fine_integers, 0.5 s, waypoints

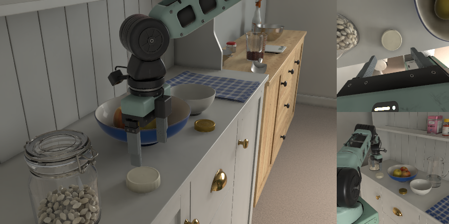R 700 380 92, -1 0 -100, 0 -100 0, 94. Camera 383 913 434, 42 -82 -39, -89 -45 -2
69973,38050,9181,31377,19,-105,9400

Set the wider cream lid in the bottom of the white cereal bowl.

71862,37789,5532,31397,9,-51,9400
